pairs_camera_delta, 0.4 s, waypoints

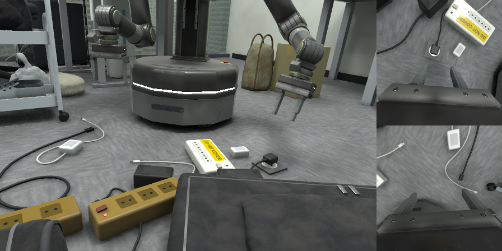R -280 -170 962, -5 93 36, -97 -14 21, 110. L 315 -37 877, -33 93 18, -69 -36 62, 54. Camera 433, 5 -93 -36

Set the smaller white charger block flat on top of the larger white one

R: position x=+0 y=+0 z=+0 rotation rx=-0.1 ry=+0.0 rz=+0.0 | L: position x=-46 y=+47 z=+41 rotation rx=-11.3 ry=+17.5 rz=+17.7
